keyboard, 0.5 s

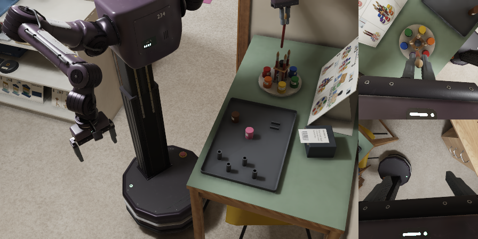R -340 1018 844, 0 100 0, -82 0 -58, 110. L 390 1111 1603, 5 95 -31, -98 -1 -20, 12. Base. Camera 1447, -6 73 68, 100 8 0

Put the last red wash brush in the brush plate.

R> d1 L> d1 f67 s6 k1 x3
